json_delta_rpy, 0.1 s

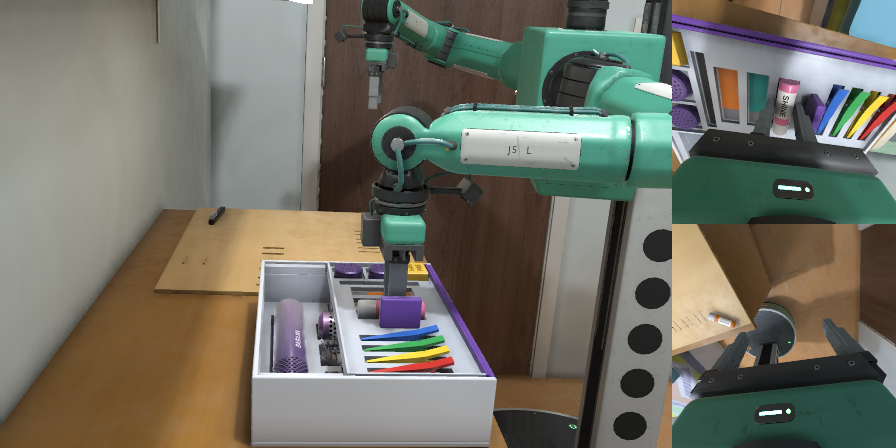R 458 -252 242, 0 0 -100, 0 -100 0, 110. L 360 624 94, -1 1 -100, -18 98 1, 29. Base. Camera 338 1508 448, 11 -95 -28, -99 -12 5

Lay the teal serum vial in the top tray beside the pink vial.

{"left": {"position": {"x": -0.1, "y": -1.1, "z": 9.7}}}
